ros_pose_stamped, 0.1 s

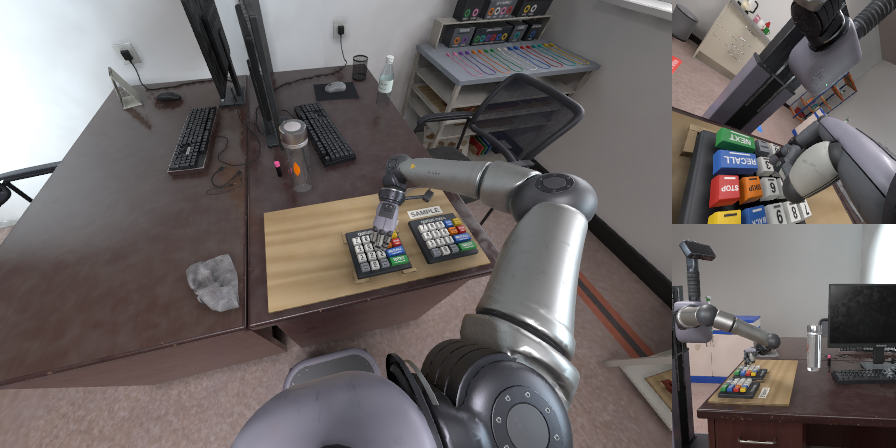R 365 -197 67, -33 14 -93, -75 57 34, 0, tips 18 37 67, 15 38 104, 5 36 62, -8 34 56. Base. Camera 121 -18 572, 56 -13 -82, -22 -97 0
pose: {position: {x: 0.3652, y: -0.1972, z: 0.0667}, orientation: {x: 0.444, y: -0.878, z: -0.137, w: 0.118}}
gripper: {position: 0.0000}
thumb: {thumb_x: 0.0177, thumb_y: 0.0370, thumb_z: 0.0674}
index: {index_x: 0.0149, index_y: 0.0380, index_z: 0.1038}
middle: {middle_x: 0.0050, middle_y: 0.0364, middle_z: 0.0624}
ring: {ring_x: -0.0080, ring_y: 0.0337, ring_z: 0.0558}
base: {forward: 0.0000, left: 0.0000, turn_left: 0.000}

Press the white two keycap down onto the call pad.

pose: {position: {x: 0.3655, y: -0.1837, z: 0.0675}, orientation: {x: 0.444, y: -0.878, z: -0.137, w: 0.118}}
thumb: {thumb_x: 0.0185, thumb_y: 0.0375, thumb_z: 0.0675}
index: {index_x: 0.0148, index_y: 0.0395, index_z: 0.1040}
middle: {middle_x: 0.0050, middle_y: 0.0364, middle_z: 0.0623}
ring: {ring_x: -0.0082, ring_y: 0.0339, ring_z: 0.0560}
base: {forward: 0.0000, left: -0.0001, turn_left: 0.000}
